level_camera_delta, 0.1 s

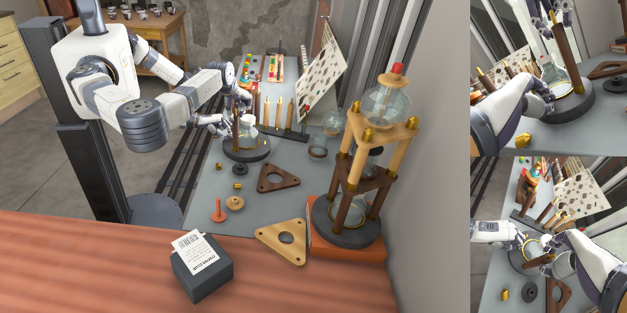R 0 520 917, 0 100 0, 57 0 82, 29, tips 15 25 124, 24 69 125, 6 69 125, -10 40 64, -22 40 58. L -31 662 990, 61 77 -17, -79 58 -20, 3, tips 15 -38 124, 24 -56 126, 6 -56 125, -10 -40 66, -22 -39 59. Base. Camera 710, 0 61 79, 100 0 0

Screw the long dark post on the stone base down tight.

R502500500500454500501t500500500i500500500m500500500r500500502l501500501 L499506501500500501519t496518503i500500499m500500500r500500499l500500500 B500500500
